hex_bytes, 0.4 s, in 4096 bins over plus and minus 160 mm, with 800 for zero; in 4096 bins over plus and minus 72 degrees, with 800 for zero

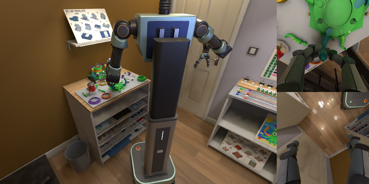R 664 548 1367, 0 100 0, -99 0 -17, 126, tips 0 -75 146, 12 74 147, -12 74 147. L -250 678 1182, -8 99 -11, 100 8 -3, 7, tips 0 12 145, 12 -10 146, -12 -14 146. Base. Camera 1625, 1 54 84, 100 -1 0

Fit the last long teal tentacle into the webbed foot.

80080080080080080000080080080080080080080080080081880582A8038057FEFFF800800800800800800800800800800800800
